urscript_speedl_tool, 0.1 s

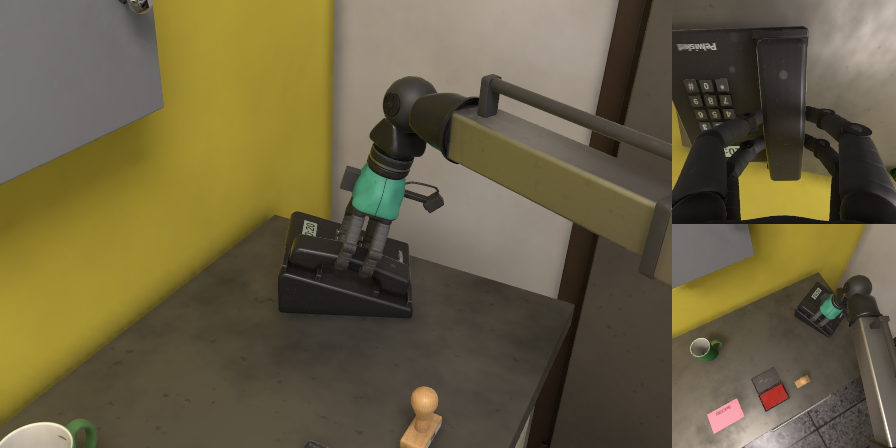R 35 582 903, -28 96 1, -5 0 -100, 34, tips 18 -24 146, 18 25 146, -18 25 146, -18 -25 146. Camera 669, 1 50 86, 100 -2 0

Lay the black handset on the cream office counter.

speedl(in_tool([-0.023, 0.000, -0.078, 0.00, 0.00, 0.00]), a=5)
rq_move(217)
set_thumb([0.000, 0.000, 0.000])
set_index([0.000, 0.000, 0.000])
set_middle([0.000, 0.000, 0.000])
set_ring([0.000, 0.000, 0.000])
